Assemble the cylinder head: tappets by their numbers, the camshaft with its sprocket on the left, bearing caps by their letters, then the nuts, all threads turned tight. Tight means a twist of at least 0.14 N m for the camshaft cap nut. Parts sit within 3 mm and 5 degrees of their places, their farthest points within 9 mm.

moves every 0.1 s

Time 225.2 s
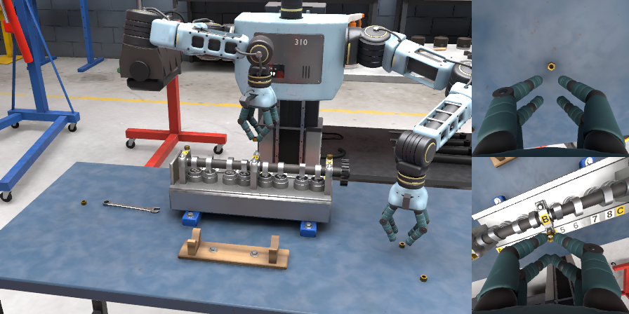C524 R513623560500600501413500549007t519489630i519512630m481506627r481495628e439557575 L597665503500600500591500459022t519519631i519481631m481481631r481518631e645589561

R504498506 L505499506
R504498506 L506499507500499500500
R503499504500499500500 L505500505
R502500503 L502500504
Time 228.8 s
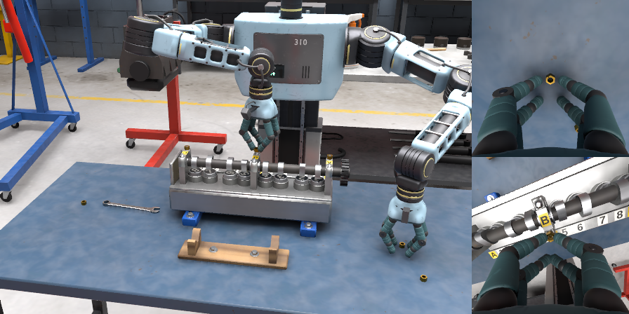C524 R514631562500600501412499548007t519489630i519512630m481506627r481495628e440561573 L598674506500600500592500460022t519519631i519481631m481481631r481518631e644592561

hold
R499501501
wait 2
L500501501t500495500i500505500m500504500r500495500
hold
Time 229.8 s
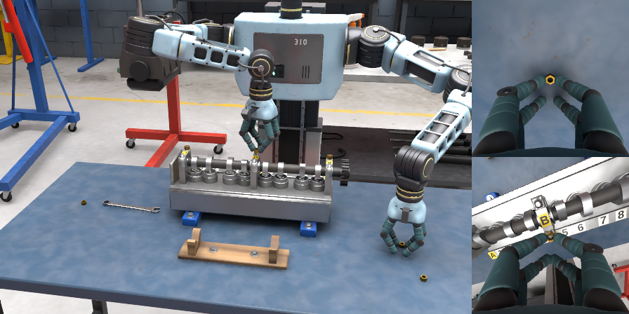C524 R514631562500600501412500548007t519489630i519512630m481506627r481495628e441561573 L598674506500600500592500460012t519514631i519486631m481486631r481513631e644592561

L500502501t500489495i500517492m500516493r500484492
Lt500485493i500524488m500521489r500479489
hold
L500497501
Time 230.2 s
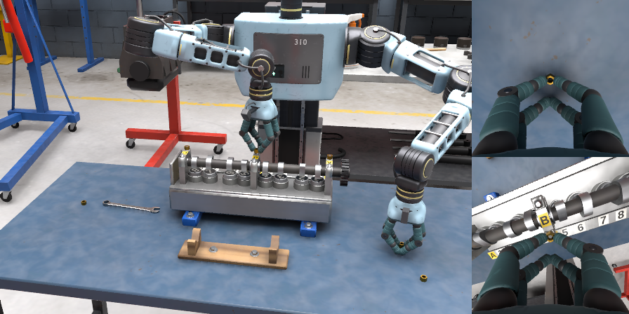C524 R514631562500600501412500548007t519489630i519512630m481506627r481495628e441561573 L598675506500600500592500460007t519511630i519488630m481494628r481505628e644592561

L500492501
L500483501
L499474501
L498463502
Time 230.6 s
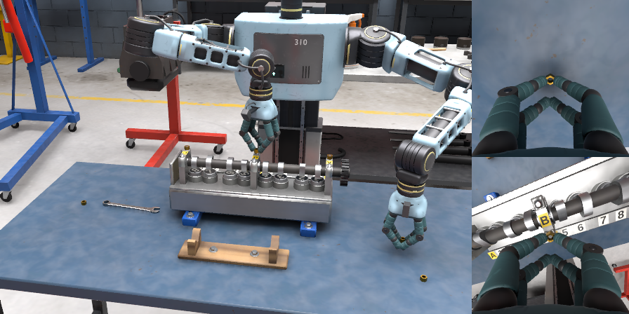C524 R514631562500600501412500548007t519489630i519512630m481506627r481495628e440561573 L598670506500600500592500460007t519511630i519488630m481494628r481505628e645591562

L496455504
L491446506500501500500
L486441510
L479439514500502500500
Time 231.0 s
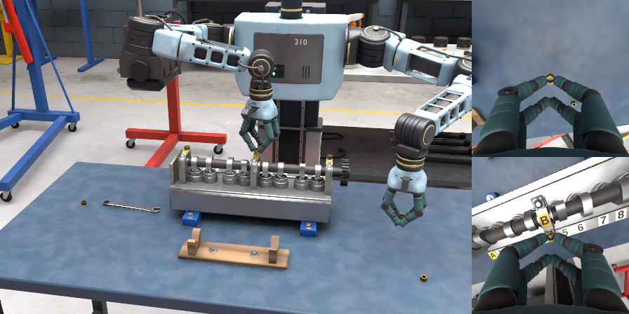C524 R514631562500600501412499548007t519489630i519512630m481506627r481495628e440561573 L595653507499600499591500459007t519511630i519488630m481494628r481505628e647587563

L473440518
L465445523500502500500e495484491
Re501498500 L458450527501503500500e490487486
L452457531501503500500
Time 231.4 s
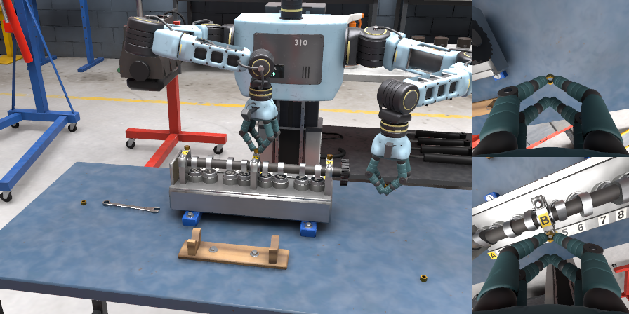C524 R514631562500600501412499548007t519489630i519512630m481506627r481495628e441561573 L585636514499600499590500457007t519511630i519488630m481494628r481505628e647582561

L448464534501504500500
L446471536
L446478536501503500500
L449483533501503500500
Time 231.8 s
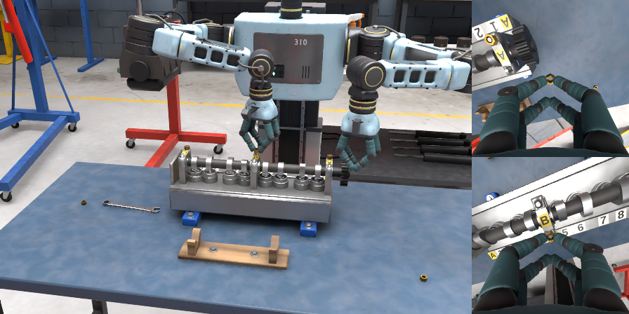C524 R514631562500600501412499548007t519489630i519512630m481506627r481495628e441560573 L569627525500600499589500454007t519511630i519488630m481494628r481505628e640580555

L455487529501503500500
L463490524500503500500
L472492519
L481494514
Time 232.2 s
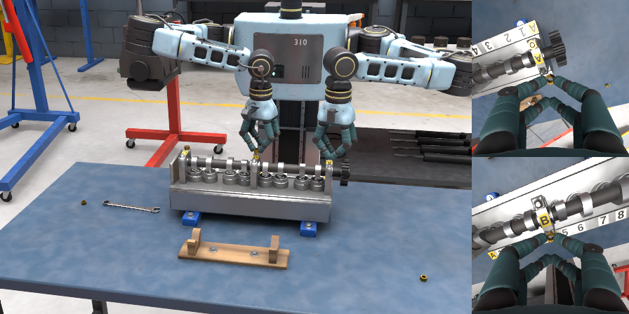C524 R514631562500600501412500548007t519489630i519512630m481506627r481495628e441560573 L557624532500600499588499452007t519511630i519488630m481494628r481505628e632580548

L488495509
L493497505
L496498503501501500500
hold
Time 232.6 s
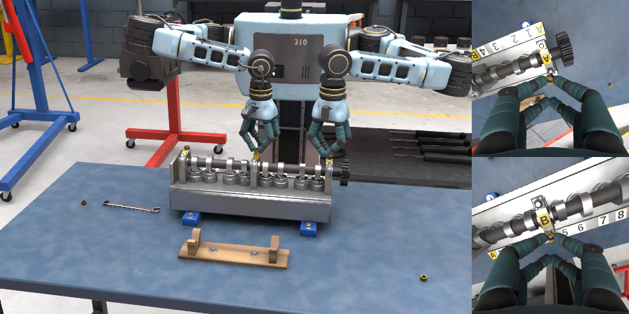C524 R514631562500600501412500548007t519489630i519512630m481506627r481495628e441560573 L555623533500600499587500451007t519511630i519488630m481494628r481505628e629580547

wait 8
L500500501
hold
hold
L500503501
L500507500
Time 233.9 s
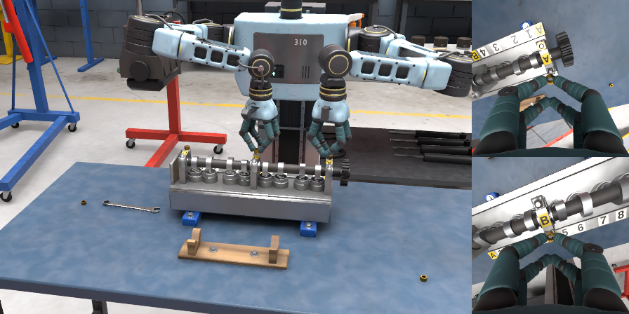C524 R514631562500600501412500548007t519489630i519512630m481506627r481495628e441560573 L555623533500600500587500451007t519511630i519488630m481494628r481505628e629580547

L500510500
L500512500
L500512501
L500512501
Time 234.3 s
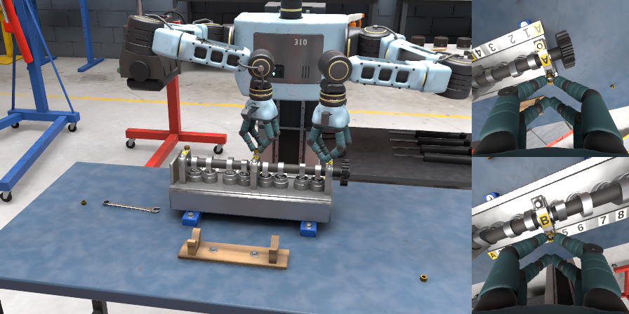C524 R514631562500600501412500548007t519489630i519512630m481506627r481495628e441560573 L555627533500600500587500451007t519511630i519488630m481494628r481505628e629581547

L499511501
L499510501
L499509501
L500508501
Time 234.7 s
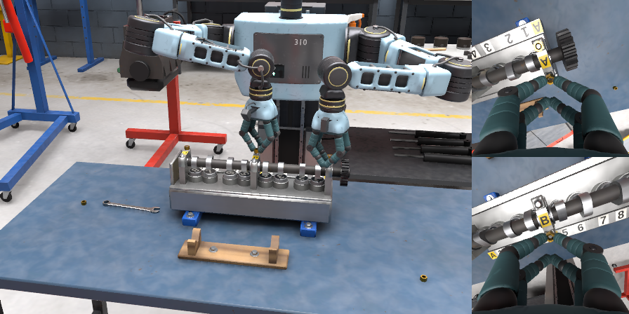C524 R514631562500600501412500548007t519489630i519512630m481506627r481495628e441560573 L555630533500600500587500451007t519511630i519488630m481494628r481505628e630583547

L500506501
L500504501
L500502501499500500500
hold
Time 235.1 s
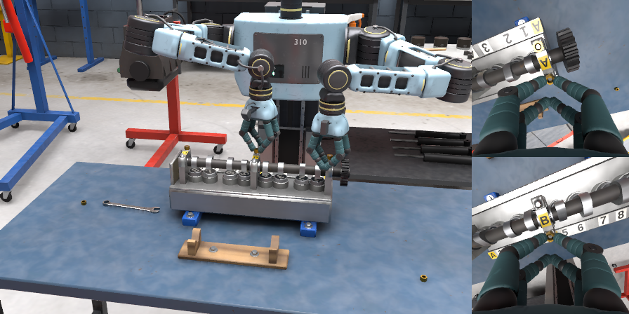C524 R514631562500600501412500548007t519488630i519512630m481506627r481495628e441560573 L555632533500600500587500451007t519511630i519488630m481494628r481505628e630583548

hold
hold
R501500500500507500500t500513494i500481491m500487494r500513493
R502500499502516498500t500511495i500483493m500489495r500511495
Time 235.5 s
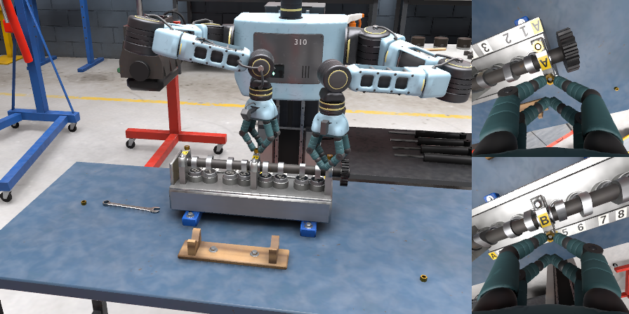C524 R514631562500600501413500549007t519488630i519512630m481506627r481495628e441560573 L555632533500600499587500451007t519511630i519488630m481494628r481505628e630583548

R503499496506535494500t500510496i500485494m500491496r500509496
R503498494510552488500t500509496i500486494m500492496r500508496e483509511
R502497491512565483500t500508497i500486494m500493497r500507497e472513519
R500497490511571480500i500487495e465512527
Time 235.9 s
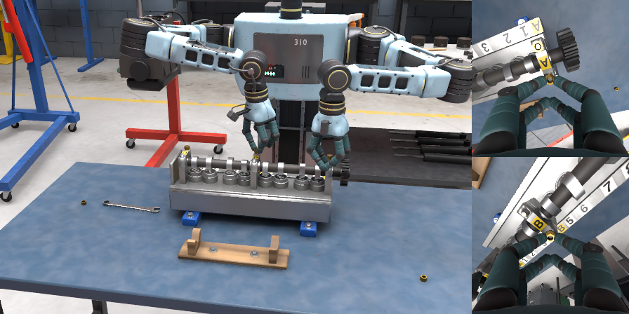C524 R516631560515599506452501588008t518488630i519512630m481506628r481494628e437562575 L555632533500600499587500451007t519511630i519488630m481494628r481505628e630583548

R499497490506573482500t500508497m500494498r500506497e469507527
R498498491502574488500t500507497i500488495e477499522
R497499492500574493500e490493513
R496499492500575497500e498490504
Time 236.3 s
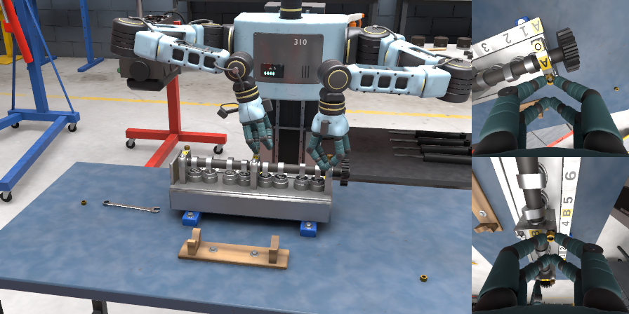C524 R516630556527596491530500595008t518488630i519513630m481506628r481494628e429563582 L555632533500600499587500451007t519511630i519488630m481494628r481505628e630583548

R495500493500575498500m500495497r500505497e507489496
R494500494500575499500e514488489
R492500496499574500500
R491499497499574500500m500495498
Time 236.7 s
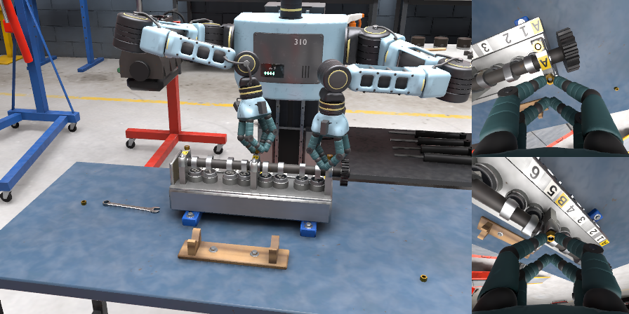C524 R514630554513596474590500544008t518489630i519513631m481506628r481494628e432560580 L555632533500600499587500451007t519511630i519488630m481494628r481505628e630583548

R491499499499574500500
R491499501499574500500e530493479
R491500503499574500500e531493480
R491499504499574501500
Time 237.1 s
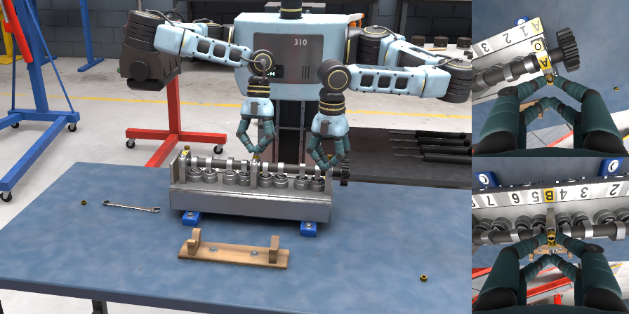C524 R510630554490596473594500466008t518489630i519513631m481506628r481494628e441558574 L555632533500600499587500451007t519511630i519488630m481494628r481505628e630583548

R492499506499575500500
R493499507500574500500
R495500509500574500500t500505498i499487495r500505498e518504489
R496500509500574501500e513502492
